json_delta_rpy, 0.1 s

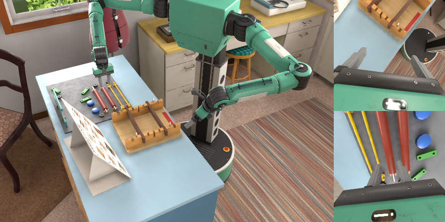R 450 -410 108, 0 1 -100, 86 -50 -1, 38. L 562 244 236, -2 -53 -85, -100 4 1, 110. Base. Camera 1602 760 1267, -64 -41 -65, -54 84 0

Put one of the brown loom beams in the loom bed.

{"right": {"position": {"x": -0.9, "y": -0.1, "z": -7.9}}}
